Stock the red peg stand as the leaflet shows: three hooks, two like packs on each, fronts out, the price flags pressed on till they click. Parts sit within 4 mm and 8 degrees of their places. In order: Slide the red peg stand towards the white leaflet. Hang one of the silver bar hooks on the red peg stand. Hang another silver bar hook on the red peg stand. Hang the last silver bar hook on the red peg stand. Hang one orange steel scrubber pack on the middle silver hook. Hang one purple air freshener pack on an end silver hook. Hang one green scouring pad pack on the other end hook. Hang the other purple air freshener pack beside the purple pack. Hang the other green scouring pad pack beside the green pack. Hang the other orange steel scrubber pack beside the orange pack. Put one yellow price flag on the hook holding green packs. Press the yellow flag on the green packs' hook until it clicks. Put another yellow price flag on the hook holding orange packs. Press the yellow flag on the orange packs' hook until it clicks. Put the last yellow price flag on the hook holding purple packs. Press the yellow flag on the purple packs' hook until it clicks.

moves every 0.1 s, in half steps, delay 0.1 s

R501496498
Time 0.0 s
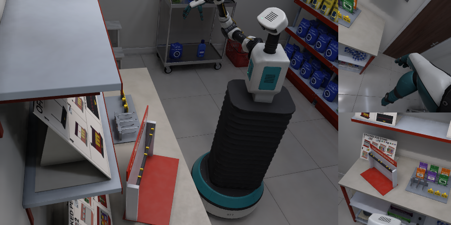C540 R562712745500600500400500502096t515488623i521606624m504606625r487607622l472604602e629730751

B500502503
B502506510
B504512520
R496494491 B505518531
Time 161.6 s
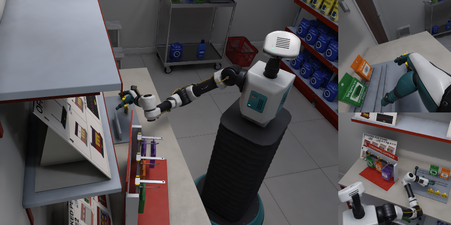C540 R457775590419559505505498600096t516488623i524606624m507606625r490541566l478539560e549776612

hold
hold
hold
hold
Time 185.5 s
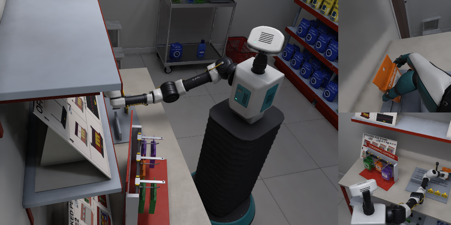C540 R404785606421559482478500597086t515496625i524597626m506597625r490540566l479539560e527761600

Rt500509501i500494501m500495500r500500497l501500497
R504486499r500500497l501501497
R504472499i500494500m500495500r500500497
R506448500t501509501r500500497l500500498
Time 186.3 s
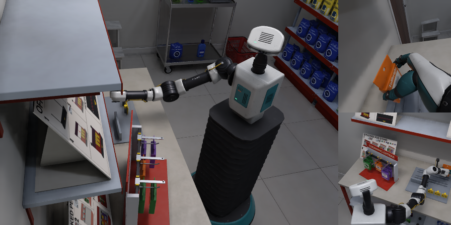C540 R407770606421559483479500598081t515499625i524595626m506595626r490541558l479540553e527761602

R607466473502514501500
R612478471502516501500m500495500r500501499l500501499
R615482475500516500500
R615484475500514500500
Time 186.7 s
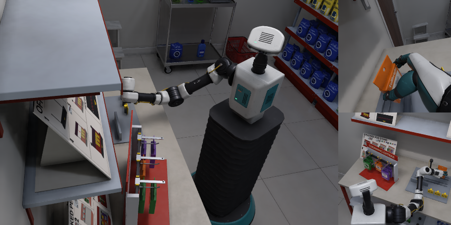C540 R425764602419558490487499599081t515498625i523595626m506595626r490541557l478541551e535772606

R616484477500514500500r499501499
R618486476500514500500
R616488479500512500500
R615494481500512500500
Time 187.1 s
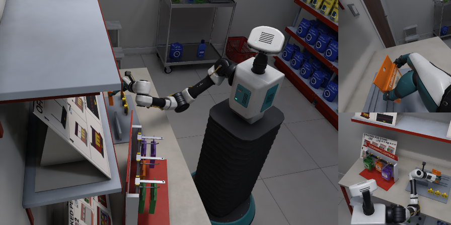C540 R450762598419558499498499600081t514498625i523595626m506595626r490542556l478542551e544781605

R615496481500512500500
R607498481500512498500
R593500483500510498500
R573500488500508500500
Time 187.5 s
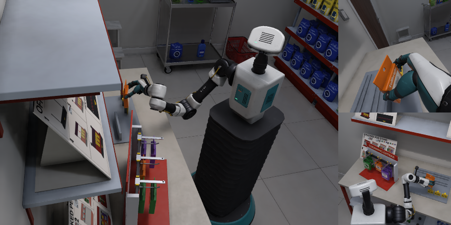C540 R471761594419558504505499600081t514498625i523595626m506595626r490542556l478542551e554789599

R551502491500506500500
R532500496
R516498498
hold
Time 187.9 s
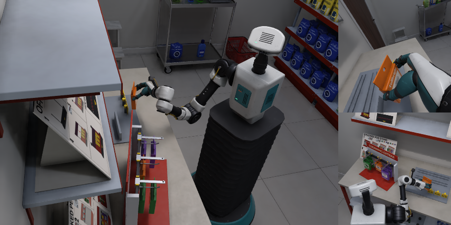C540 R480762593419559507508499600081t514498625i523595626m506595626r490542556l478542551e561792594

hold
hold
B499505504
B498515512
B497526521
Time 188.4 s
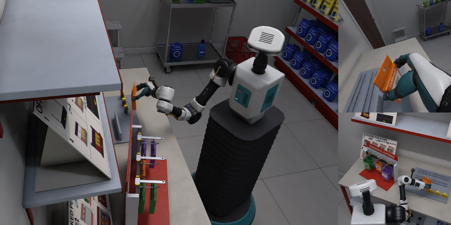C540 R480762592419559506508499600081t514498625i523595626m506595626r490542556l478542551e562792594

R510492491 B495537529
B493546536
B492553542
B492558547
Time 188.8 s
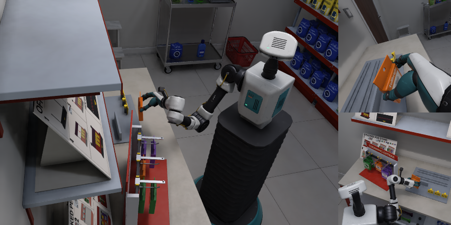C540 R493762566419559499499499600081t514498625i523595626m506595626r490542556l478542551e572792577

B491562550
B490564552
B489564552
B490562551
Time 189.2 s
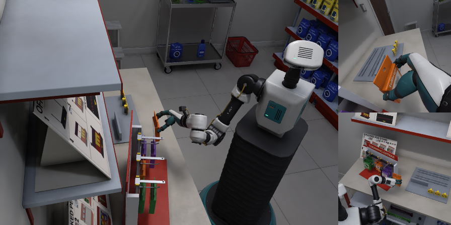C540 R515762530420559488484499599081t514498625i523595626m506595626r490542556l478542551e591792553

B491557546
B492551541
B493545536
B495535528
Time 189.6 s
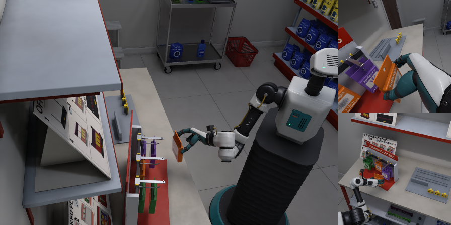C540 R541762500422559478472499596081t514498625i523595626m506595626r490542556l478542551e613792533

B497524519
B499513511
hold
hold
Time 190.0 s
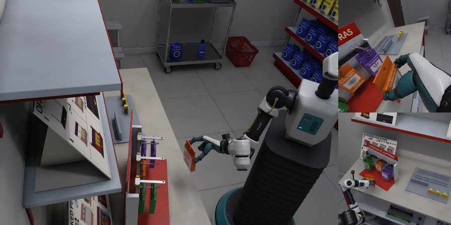C540 R552762489423558474467499594081t514498625i523595626m506595626r490542556l478542551e624792524

hold
hold
hold
hold
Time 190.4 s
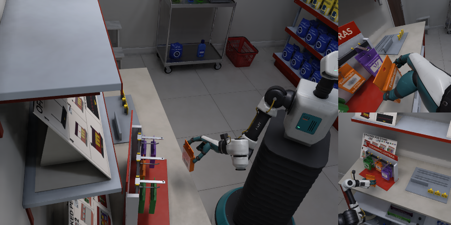C540 R551762490424559473467499594081t514498625i523595626m506595626r490542556l478542551e625792524

hold
hold
R486500485500506502500t501508501i501494500m499495500r500501500
R469504467499514504500t501507500i501495500m499496500
